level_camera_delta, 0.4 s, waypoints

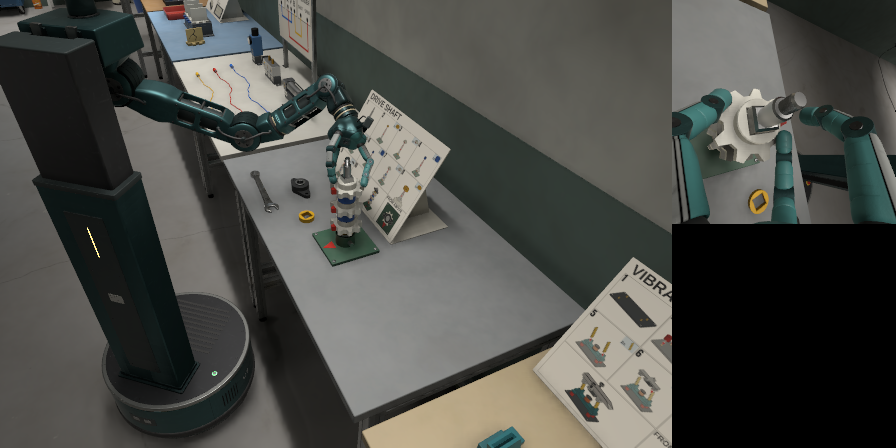R 9 620 986, -21 58 -79, -98 -16 15, 57, tips 0 -67 153, 24 14 153, -13 8 155. Base. Camera 839, 1 62 79, 100 -1 0

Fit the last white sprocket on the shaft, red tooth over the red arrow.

R500495506500500500495t500499500i500500500m507496496 B500500500
